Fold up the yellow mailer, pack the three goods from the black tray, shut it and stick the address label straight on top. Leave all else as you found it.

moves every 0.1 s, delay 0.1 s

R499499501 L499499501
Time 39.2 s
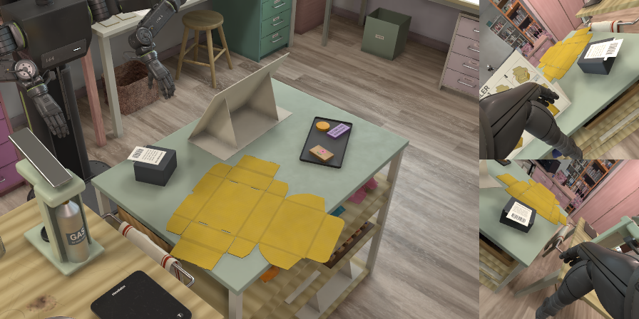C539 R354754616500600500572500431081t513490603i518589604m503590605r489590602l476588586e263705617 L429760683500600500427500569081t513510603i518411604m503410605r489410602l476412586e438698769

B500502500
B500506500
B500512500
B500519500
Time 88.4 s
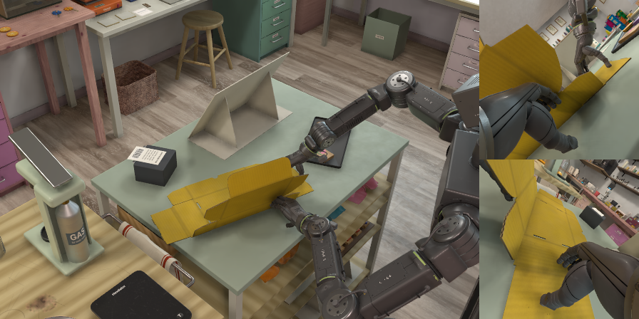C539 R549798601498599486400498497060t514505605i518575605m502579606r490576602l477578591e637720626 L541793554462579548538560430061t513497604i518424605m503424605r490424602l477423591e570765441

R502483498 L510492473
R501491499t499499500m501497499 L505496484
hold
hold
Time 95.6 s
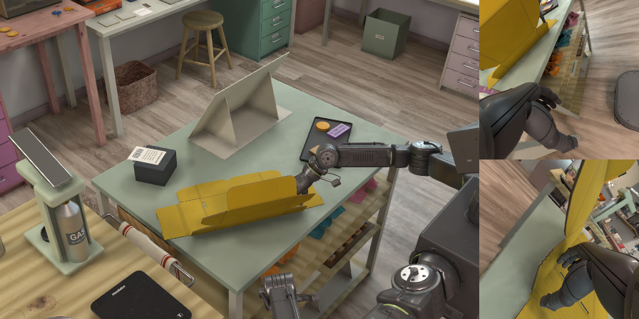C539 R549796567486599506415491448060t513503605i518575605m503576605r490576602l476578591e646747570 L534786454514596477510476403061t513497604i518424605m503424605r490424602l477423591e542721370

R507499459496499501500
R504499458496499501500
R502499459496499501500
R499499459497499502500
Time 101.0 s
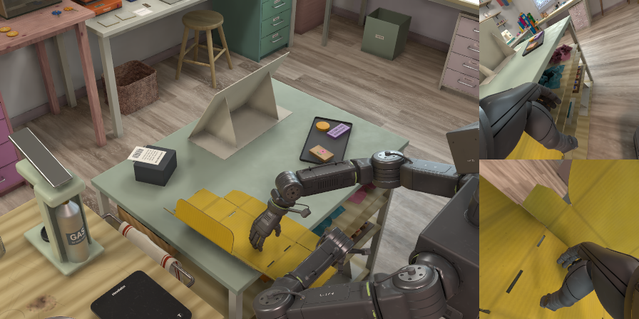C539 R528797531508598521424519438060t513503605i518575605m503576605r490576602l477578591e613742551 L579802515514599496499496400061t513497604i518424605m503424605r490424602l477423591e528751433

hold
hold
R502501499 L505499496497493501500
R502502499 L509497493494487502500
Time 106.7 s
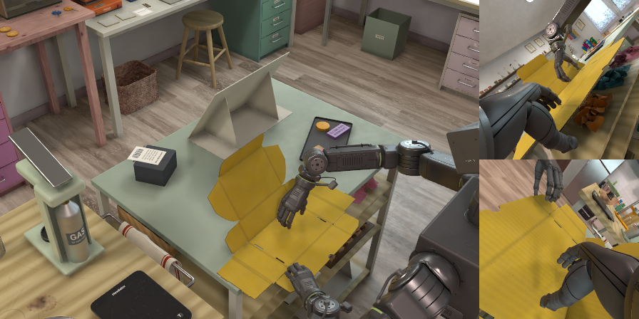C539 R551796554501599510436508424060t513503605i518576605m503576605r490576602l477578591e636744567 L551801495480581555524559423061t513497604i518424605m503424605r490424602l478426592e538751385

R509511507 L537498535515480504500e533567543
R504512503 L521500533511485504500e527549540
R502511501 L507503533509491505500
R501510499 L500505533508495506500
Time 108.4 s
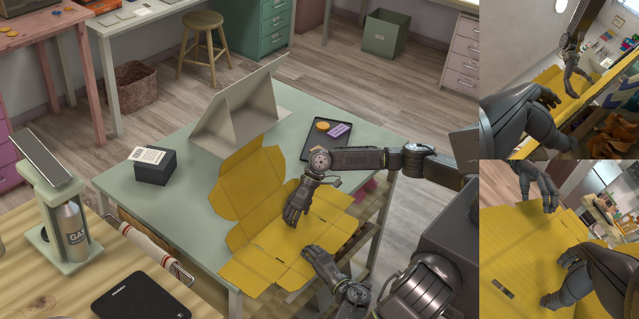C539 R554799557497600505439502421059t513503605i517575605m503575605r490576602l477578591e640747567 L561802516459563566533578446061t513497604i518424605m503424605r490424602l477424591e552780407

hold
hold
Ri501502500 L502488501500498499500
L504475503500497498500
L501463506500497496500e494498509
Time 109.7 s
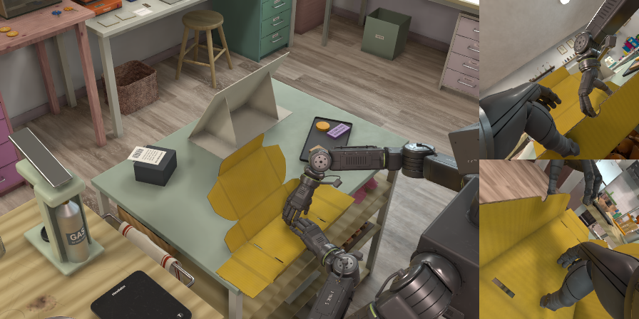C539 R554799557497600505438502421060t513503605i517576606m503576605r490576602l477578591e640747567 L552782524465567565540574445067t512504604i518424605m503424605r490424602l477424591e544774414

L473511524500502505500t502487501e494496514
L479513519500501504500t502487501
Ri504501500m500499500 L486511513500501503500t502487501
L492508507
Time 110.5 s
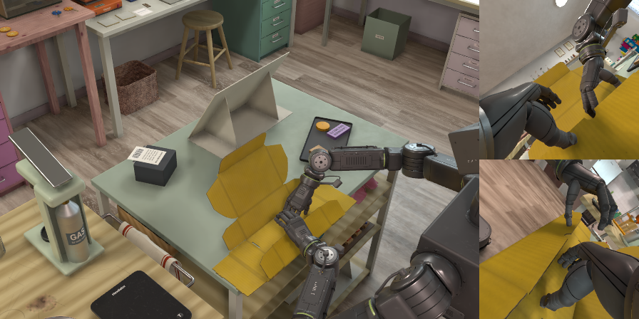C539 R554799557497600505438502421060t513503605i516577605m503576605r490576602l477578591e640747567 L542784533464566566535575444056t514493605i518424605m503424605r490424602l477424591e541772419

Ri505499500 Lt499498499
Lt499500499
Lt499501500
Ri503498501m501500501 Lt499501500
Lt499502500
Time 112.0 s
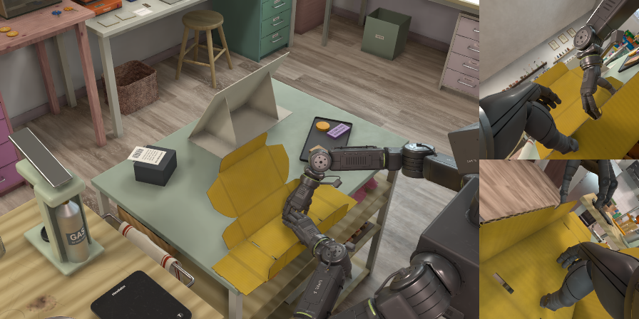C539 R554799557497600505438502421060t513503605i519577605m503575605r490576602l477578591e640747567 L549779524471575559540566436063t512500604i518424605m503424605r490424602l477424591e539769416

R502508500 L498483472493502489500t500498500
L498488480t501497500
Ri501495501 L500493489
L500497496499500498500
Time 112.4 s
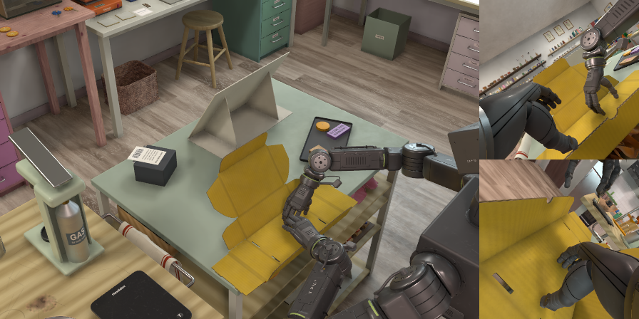C539 R553799557497600506439503421060t513503605i518577605m503575605r490576602l477578591e640747567 L548774516480581554545557432061t512498604i518424605m503424605r490424602l477424591e534761409

Rm501502501
Ri500495501
hold
hold
Ri500494501m500502500 L487500507497500497500
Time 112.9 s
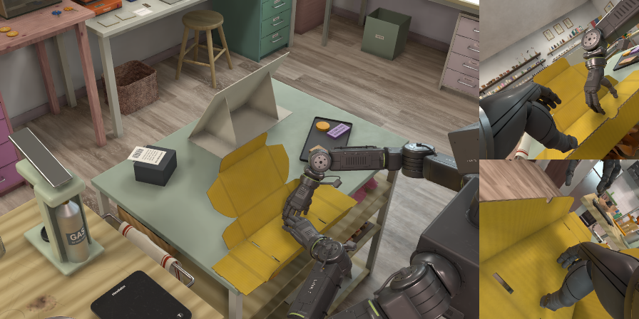C539 R554799557497600506439503421060t513503605i518576605m504575605r490576602l477578591e640747567 L548773515481582554546556431060t513497604i518424605m503424605r490424602l477424591e534760408

Rm500502500 L472500515494499494500
Rm500502500 L454500522491498490500
L442500526489498486500e482474520
L432500524488497482500e481469520
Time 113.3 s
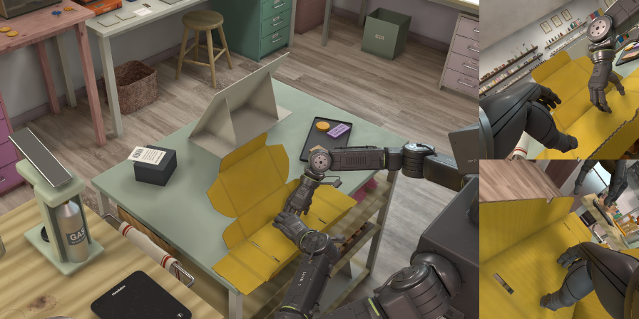C539 R554799557497600506439503421060t513503605i518576605m504576605r490576602l477578591e640747567 L540774520486587548550548428060t513497604i518424605m503424605r490424602l477424591e532758410

L426499520488496479500
L423502512490496476500
L423507505492495474500
Ri500494501 L426518497496496472500
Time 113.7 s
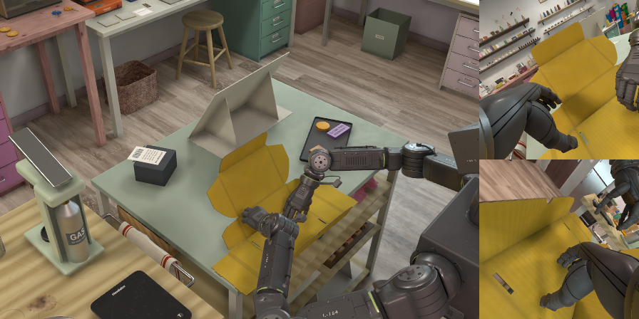C539 R554799557497600505439502421060t513503605i518576605m504577605r490576602l477578591e640747567 L518776526505593536561525425060t513497604i518424605m503424605r490424602l477424591e526748416

L431529492500496472500
Rm500500501 L442539492503497474500
Ri501494500m500499500 L455544495505498479500
L474540502505500485500
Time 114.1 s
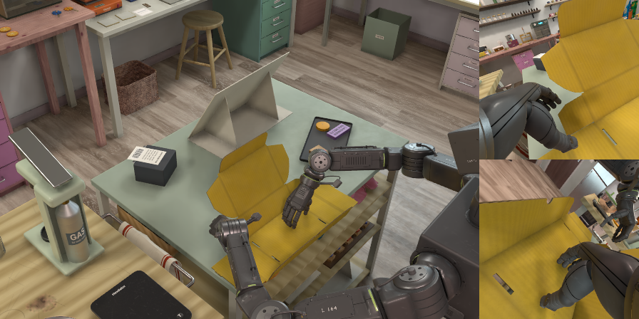C539 R554799557497600505439502421060t513503605i517576606m504577606r490576602l477578591e640747567 L498784524531588535568505427060t513497604i518424605m503424605r490424602l477424591e525746420

L490532510503502491500
Rm499499500 L504521516501504496500
L511512519500505499500
Rm499499500 L514503512500506501500
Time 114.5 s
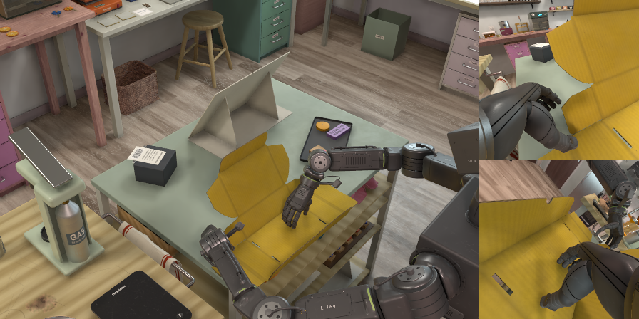C539 R553799557497600505439503421060t513503605i518575605m504576605r490576602l477578591e640747567 L495793527542583536566500425060t513497604i518424605m503424605r490424602l477424591e527751427

L514497501501506501500
Rm500498500 L517490489502508501500
Ri500494501 L521485481502509501500
L529483479503511502500
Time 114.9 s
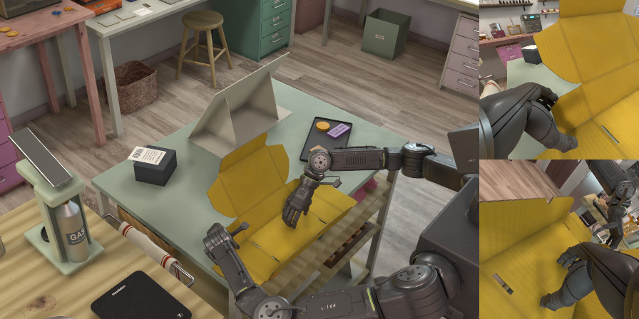C539 R553799557497600505439502421060t513503605i518576605m503576605r490576602l477578591e640747567 L499792527543583534561501421060t513497604i518424605m503424605r490424602l477424591e528752428

L537484482502512504500i500501500e498494469
L544488491502514505500
Rm500501500 L546493502503514506500
L542498515504512505500
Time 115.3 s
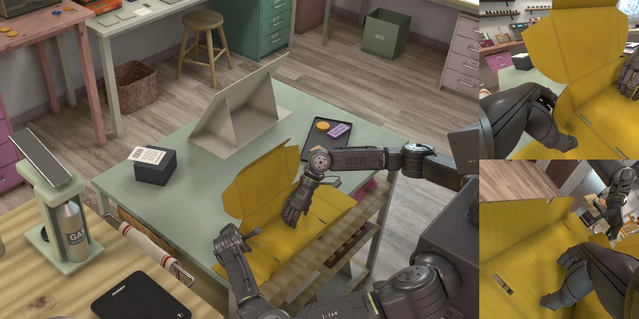C539 R553799557497600505439503421059t513503605i517575605m503575605r490576602l477578591e640747567 L510788522543585531550506414060t513497604i517424605m503424605r490424602l477424591e527750418

L535504525505508503500i501501500
L525509530506505502500
L517511530506503501500i502501500
Ri501494501 L510509522i501499500
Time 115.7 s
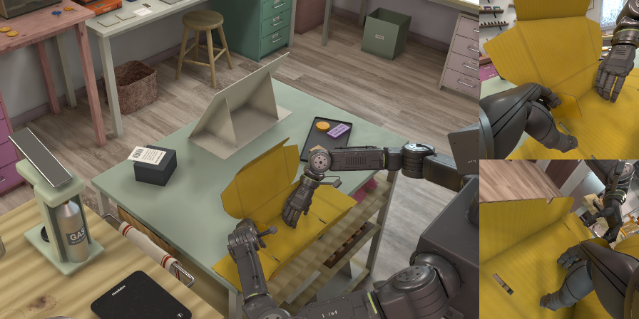C539 R554799557497600505439503421059t513503605i517576605m503576605r490576602l477578591e640747567 L520789528543584532542513410059t513497604i517426605m503424605r490424602l477424591e528752420

L505504512
L498496500500500501500
Ri501494501 L493489490499499501500i500499500
L485483483497498502500i500498500
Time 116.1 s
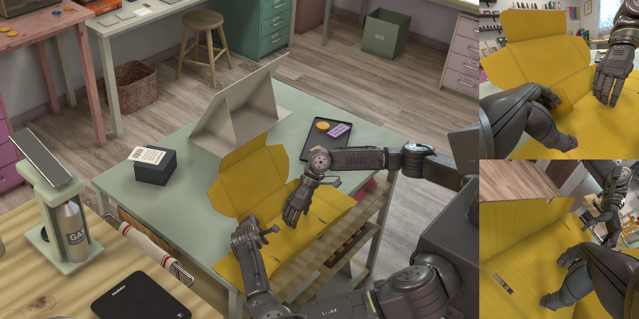C539 R554799557497600505439502421060t513503605i518576605m503576605r490576602l477578591e640747567 L522790532543584534541515410059t513497604i518426605m503424605r490424602l477424591e529755424

L481482479496498502500
L483483480496499502500
L490484481497501502500
L500481479496503504500
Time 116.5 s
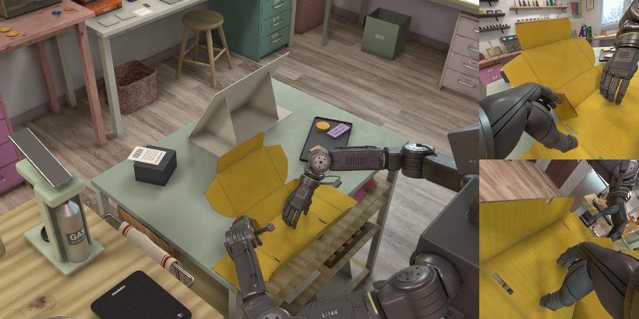C539 R554799557497600505439502421060t513503605i518576606m503576605r490576602l477578591e640747567 L516785526540586531542513410060t513497604i518424605m503424605r490424602l477424591e527751420

L508477475496506505500
L513475474495507506500i500501500e496480477
L513477475496507506500
L510484482
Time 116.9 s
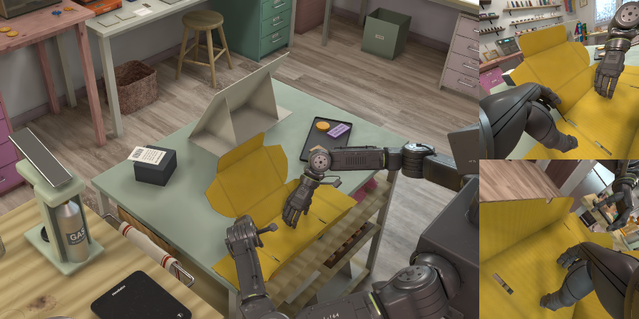C539 R554799557497600505439502421060t513503605i518576606m503576605r490576602l477578591e640747567 L518778518537589526537511408060t513497604i518424605m503424605r490424602l477424591e526747414

hold
Ri500494500 L503496497499501501500
hold
hold
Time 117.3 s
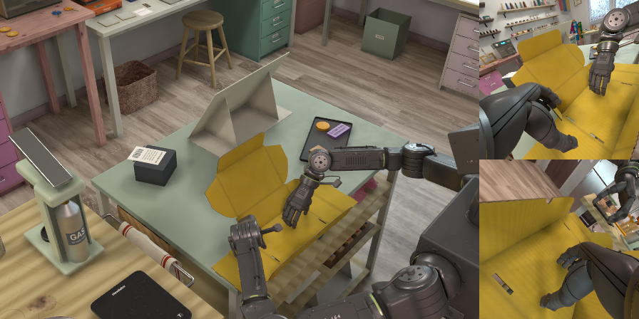C539 R554799557497600505439502421059t513503605i518576605m503576605r490576602l477578591e640747567 L520775515535591523534511406060t513497604i518425605m503424605r490424602l477424591e525743410

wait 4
L501500501
hold
Ri501494501
hold
Rm501501501
hold
Rm501500500
Rm500500499 L504501496
Rm499500500 L510503488500500499500
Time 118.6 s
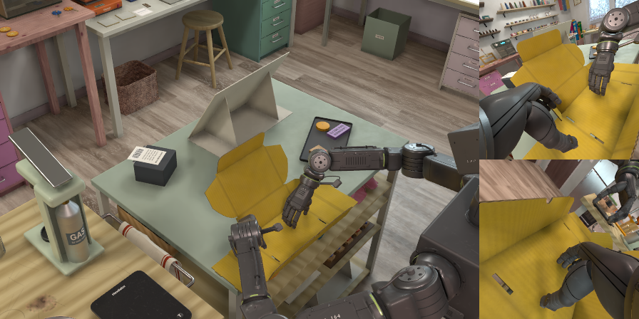C539 R553799557497600505439502421060t513503605i518576605m504576605r490576602l477578591e640747567 L520775515535591523534511406060t513497604i518425605m503424605r490424602l477424591e525743410

L518505476500499499500
Rm500500501 L526508464501498498500
L534510454501497498500
Rm501500500 L539512447501497497500
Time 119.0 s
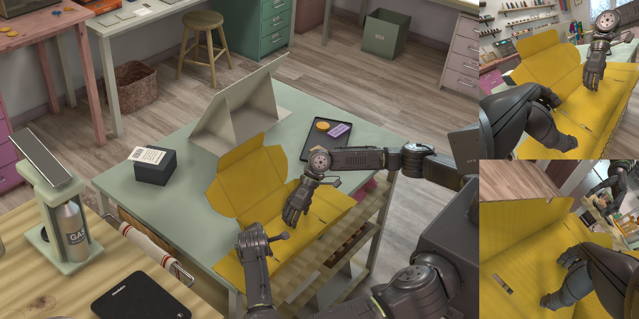C539 R553799557497600505439502421060t513503605i518576605m503576605r490576602l477578591e640747567 L525777507536590524535511407060t513497604i518425605m503424605r490424602l477424591e527743403

L540512446500497497500
Ri500495501 L538511449500498497500
L532510458500498498500
L525510468500499498500
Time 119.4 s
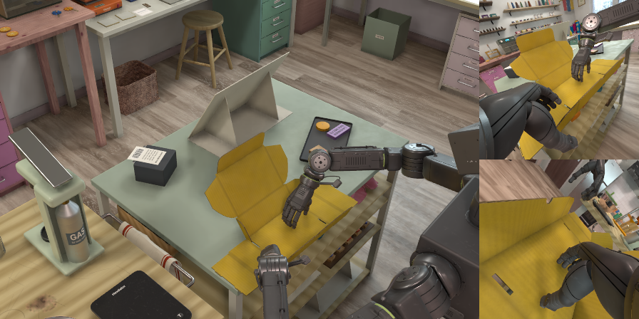C539 R554799557497600505439503421059t513503605i518575605m504576605r490576602l477578591e640747567 L536780491537589526539511408060t513497604i518425605m503424605r490424602l477424591e533737386

L517513479498499498500
Ri501495500 L511520488496499498500
L507527494494499499500
L506532497492499499500
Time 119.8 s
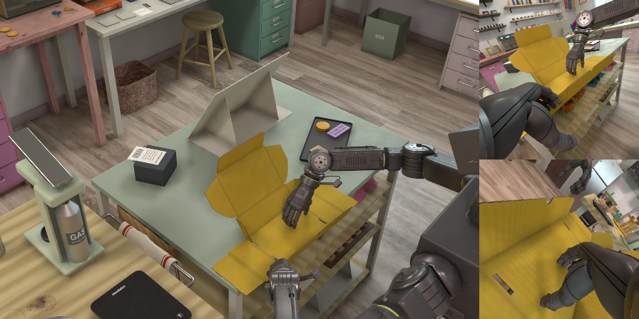C539 R554799557497600505439503421060t513503605i517576605m504576605r490576602l477578591e640747567 L542785484538589525540509409060t513497604i518425605m503424605r490424602l477424591e536732378

Rm499500500 L504530499492499499500
L502524501494498500500
L496514505496497502500
L489504511498496504500
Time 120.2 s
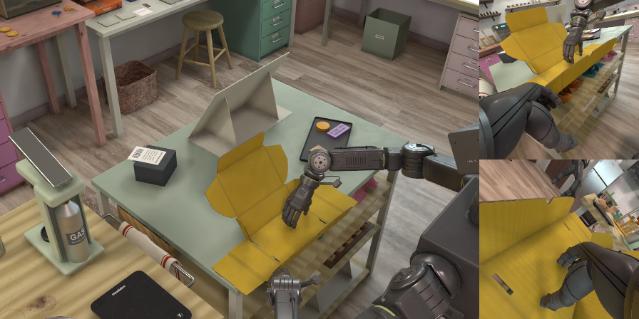C539 R553799557497600505439503421059t513503605i518575605m503575605r490576602l477578591e640747567 L543794483538590519542502409060t513497604i518425605m503424605r490424602l477424591e536736381

L482496518499496506500
Rm500501500 L477491524499496507500e490509520
Ri501495501 L476488531499497508500
L478486539499499508500
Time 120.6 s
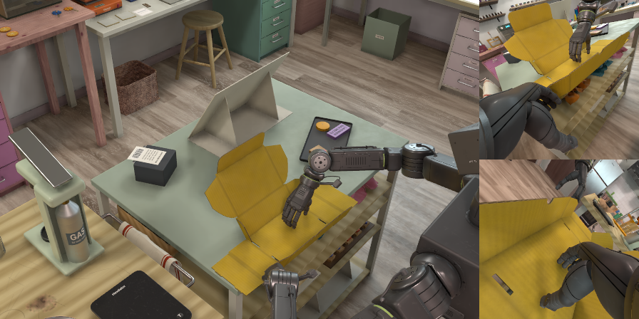C539 R553799557497600506439503421059t513503605i518575605m503575605r490576602l477578591e640747567 L537793488532593519545503411060t513497604i518425605m503424605r490424602l477424591e534740384

L487486545500500508500
L499488549500501508500
L512492547501504508500
L525496541502508507500i500498500
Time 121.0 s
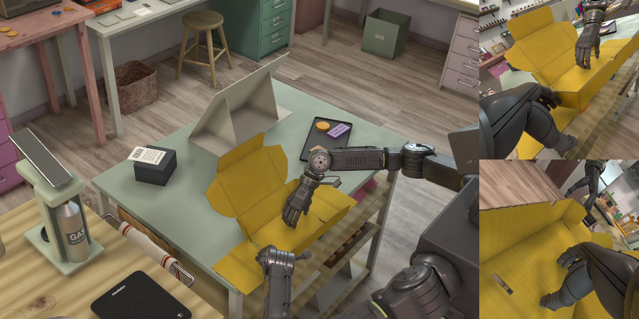C539 R553799557497600505439503421060t513503605i518575605m503576605r490576602l477578591e640747567 L533789502525595519545506411059t513497604i518426605m503424605r490424602l477424591e530745396

L530501530503511506500
L529503519504511504500
L522504510503509503500i500498500
Li500498500
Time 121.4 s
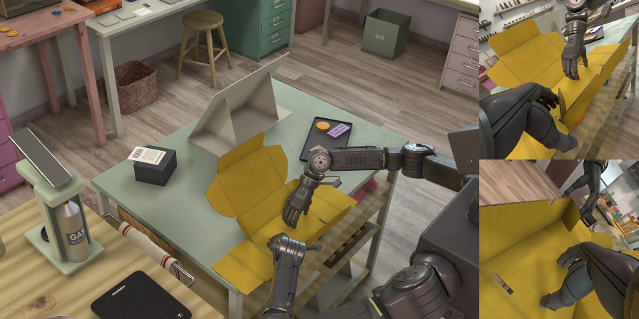C539 R553799557497600505439503421060t513503605i518576605m503576605r490576602l477578591e640747567 L541789511521596519535511407060t513497604i517425605m503424605r490424602l477424591e529750406

L501498499502502502500
L487491493503500504500i501499500
L479487486505498505500
L476487482505498506500
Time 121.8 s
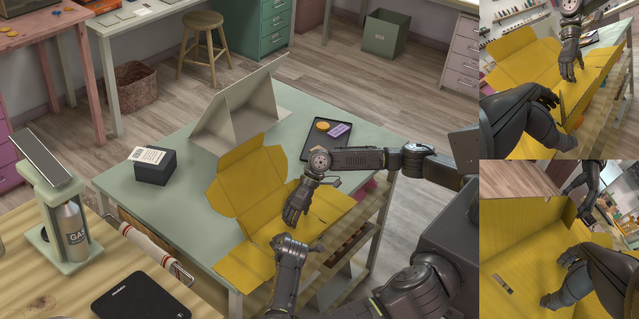C539 R554799557497600505439502421060t513503605i518576605m503576605r490576602l477578591e640747567 L541788510519596521532515406060t513497604i517424605m503424605r490424602l477424591e529751405

L480486483505497506500
L486482490503496506500i500501500
L491478497502495506500
Ri500495501 L494476502502494506500
